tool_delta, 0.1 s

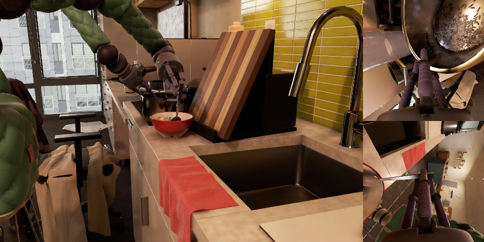R -10 122 889, 25 43 -87, 56 -80 -23, 19. L -120 200 1236, 61 68 40, -12 58 -81, 14. Camera 1205, 0 24 97, 100 0 0

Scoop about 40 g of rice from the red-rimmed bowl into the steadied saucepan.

R513478517516509500481 L500500501502499501493
